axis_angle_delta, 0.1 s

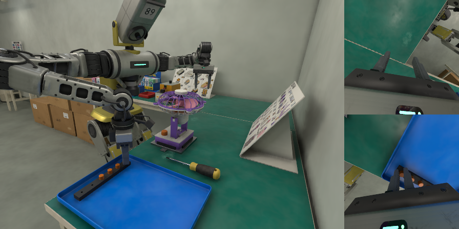R 336 -281 30, 0 1 -100, 79 -61 -1, 12. L 287 315 201, 0 -1 -100, -93 -37 0, 61. Base. Camera 769 -602 375, -57 75 -33, 79 61 3

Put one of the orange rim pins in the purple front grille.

right position: 0.0 0.0 1.6; rotation: -0.11 -0.82 -0.56 0.1; gripper: 0.0
left position: 0.0 0.0 0.0; rotation: -0.95 -0.08 0.31 0.1
base: 0.0 0.0 0.0
